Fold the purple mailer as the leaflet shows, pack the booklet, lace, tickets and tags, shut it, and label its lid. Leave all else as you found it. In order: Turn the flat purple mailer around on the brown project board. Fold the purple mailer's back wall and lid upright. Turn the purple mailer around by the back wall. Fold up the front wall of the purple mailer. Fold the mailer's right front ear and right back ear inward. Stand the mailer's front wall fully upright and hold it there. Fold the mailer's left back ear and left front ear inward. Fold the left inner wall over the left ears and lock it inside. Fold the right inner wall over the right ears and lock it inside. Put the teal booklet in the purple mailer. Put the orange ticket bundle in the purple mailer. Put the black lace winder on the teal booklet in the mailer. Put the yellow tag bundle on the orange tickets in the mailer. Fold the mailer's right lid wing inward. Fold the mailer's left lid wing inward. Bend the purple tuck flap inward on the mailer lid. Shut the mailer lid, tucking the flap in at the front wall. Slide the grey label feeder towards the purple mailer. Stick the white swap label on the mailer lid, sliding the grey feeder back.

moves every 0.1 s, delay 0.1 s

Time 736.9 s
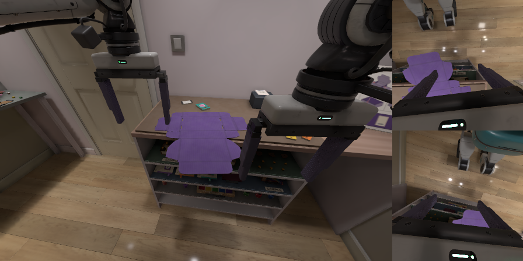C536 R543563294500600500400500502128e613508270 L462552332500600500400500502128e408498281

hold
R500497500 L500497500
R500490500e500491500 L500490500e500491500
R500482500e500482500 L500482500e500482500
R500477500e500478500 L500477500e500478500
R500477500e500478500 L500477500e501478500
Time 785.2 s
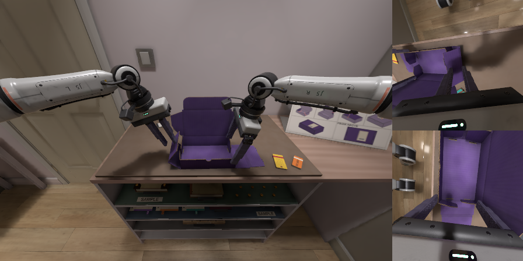C536 R535594348486598512504489599121e599521288 L476586349534593511406535497040e399526289

L515511502501500490500
R501512498496500500500 L516510501500500492500
L516509501500500495489
L516506501
L515505501499500501500
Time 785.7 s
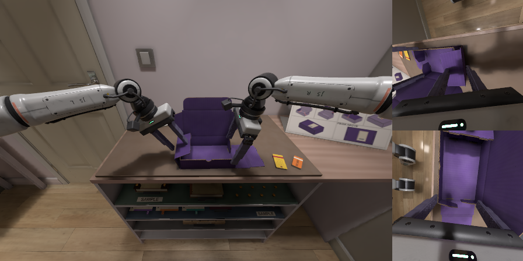C536 R535594348486598512504489599121e599521288 L485591349547587513412548497053e397532289

L511506501499500504500
L506508501499500507495
L502511502500500511500
L501514502500500513493
L500517501499500515500
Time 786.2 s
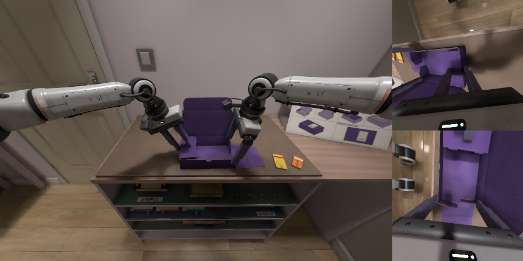C536 R535594348486598512504489599121e599521289 L488593349536593512407536497035e405529293

L501520501499500516500
L500520501499500516500
L499520501500500515500e530493508
L498516502500500513500
L496511502500500510500
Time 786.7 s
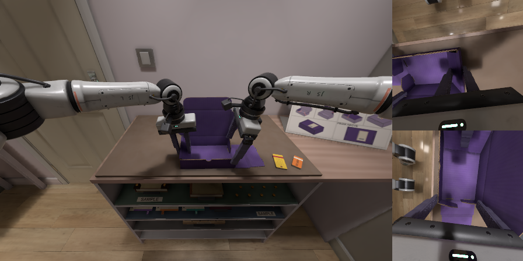C536 R535594348486598512504488599121e599521288 L488600349508599511400509497032e420524299

L494507502500500507500
L493504502500500504468
L494503502
L495502502
hold
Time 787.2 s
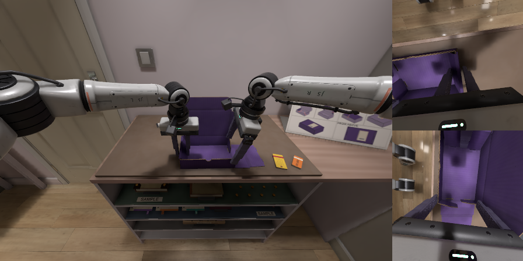C536 R535594348486598512504488599121e599521288 L486602349501599511400501497028e425524299

hold
hold
hold
hold
hold
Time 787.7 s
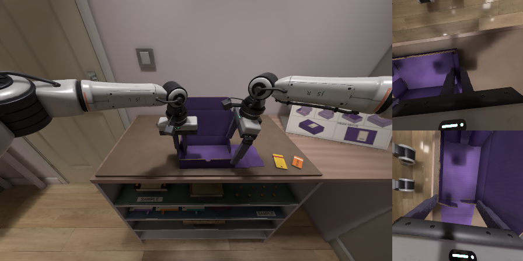C536 R535594348486598512504488599121e599521288 L485601349502599511400502497015e424524299

R502509498
R503507498495498499500 L499504501
R505501499495496499500 L499505501499500503500
R507495499496496500500 L498506501499500505500
R511489498498497500500 L499507500500500507500
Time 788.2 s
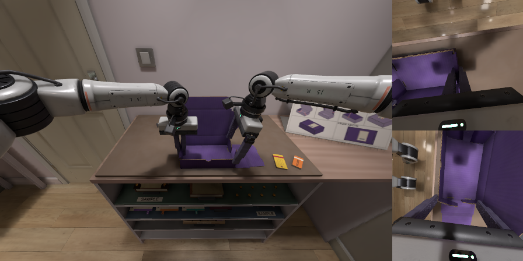C536 R536593347486599509500491600121e599521288 L485601349499599511400499497009e424523299

R515484496502497500496 L498508500500500510500
R519484496505494500500 L498509500500500513500
R524487498506490500466 L498509500500500515500
R525492503504484500500 L498509500500500516500
R526495507503477500460 L498509500500500516500
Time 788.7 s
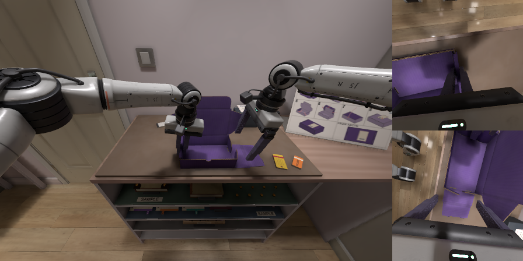C536 R546586346484598514487484598115e607519282 L484602349483598510401483497015e433523300

R525498510502474500460 L499509500500500514500
R523499511502475500467 L499508500500501511500
R517500508502480500500 L500508500500501508500
R511501506501487500500 L500508500
R506501503500493499500
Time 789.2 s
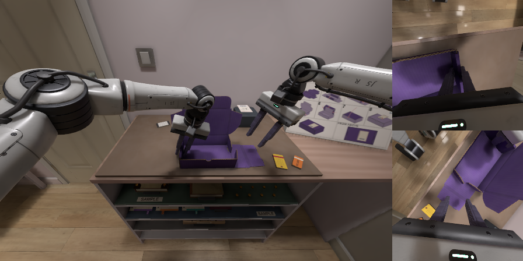C536 R558584350479597510449480583050e612524280 L483602349469595510405469496022e444523301

hold
hold
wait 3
R500502502
R501503502
R501502502
